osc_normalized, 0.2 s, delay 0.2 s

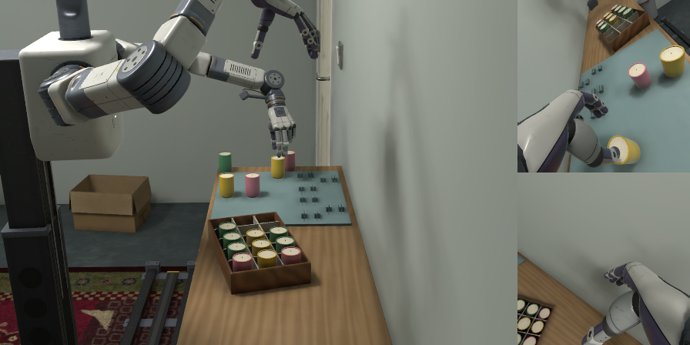R 519 -247 549, 0 0 -100, 100 0 0, 96, tips 15 -12 123, 21 106 124, 4 106 125, -13 107 122, -28 104 102. L 561 442 114, 1 0 -100, -22 98 0, 60, tips 15 -9 124, 24 -84 126, 7 -84 125, -10 -40 66, -21 -39 60. Base. Camera 393 -1598 786, 5 94 -34, 100 -6 -2

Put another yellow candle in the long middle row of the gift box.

[0.000, 0.000, 0.000, 0.000, 0.000, 0.000, -1.00, 0.000, 0.000, 0.000, 0.000, 0.000, 0.000, 0.000, 0.000, 0.000, 0.000, 0.000, 0.000, 0.000, 0.000, 0.000, 0.003, 0.014, -0.011, -0.005, 0.001, 0.001, -0.24, 0.000, 0.000, 0.000, 0.000, 0.000, 0.000, 0.000, 0.000, 0.000, 0.000, 0.000, 0.000, 0.000, 0.000, 0.000, 0.000, 0.000, 0.000]
